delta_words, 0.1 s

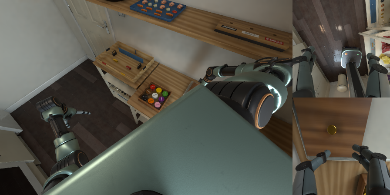R 457 727 465, 0 100 -1, -51 -1 -86, 54, tips 0 -36 145, 12 36 147, -12 35 146. L -479 678 197, 0 100 0, 82 0 58, 126, tips 0 75 145, 12 -74 147, -12 -74 147. Base. Camera 1684, 0 88 48, 100 0 0

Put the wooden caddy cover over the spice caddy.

R right 44 down 7 near 4 cw 5t500500500i500500500m500500500 L right 0 B500500500
